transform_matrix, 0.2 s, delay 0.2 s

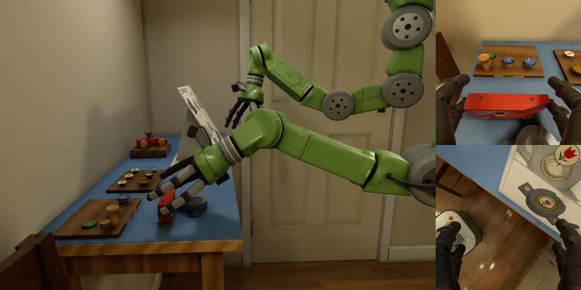R 548 -202 119, 19 23 -95, 80 -60 2, 126, tips 18 -74 147, 18 74 147, -18 74 147, -18 -74 147. L 627 261 59, 83 26 -50, 29 -96 -1, 108, tips 18 62 147, 18 -62 147, -18 -64 146, -18 64 146. Base. Camera 350 776 288, 28 -93 -23, -96 -28 -3
right matrix: 0.564 0.802 0.194 0.548 0.770 -0.597 0.228 -0.202 0.299 0.021 -0.954 0.119; gripper: 0.126; thumb: 0.018 -0.074 0.147; index: 0.018 0.074 0.147; middle: -0.018 0.074 0.147; ring: -0.018 -0.074 0.147
left matrix: 0.485 0.289 0.825 0.627 0.136 -0.957 0.255 0.261 0.864 -0.012 -0.504 0.059; gripper: 0.108; thumb: 0.018 0.062 0.147; index: 0.018 -0.062 0.147; middle: -0.018 -0.064 0.146; ring: -0.018 0.064 0.146
base: 0.000 0.000 0.000

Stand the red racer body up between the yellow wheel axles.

right matrix: 0.564 0.802 0.195 0.548 0.770 -0.597 0.227 -0.202 0.299 0.022 -0.954 0.119
left matrix: 0.484 0.289 0.826 0.627 0.136 -0.957 0.255 0.261 0.864 -0.011 -0.503 0.049; index: 0.018 -0.063 0.147; middle: -0.018 -0.063 0.147; ring: -0.018 0.063 0.147
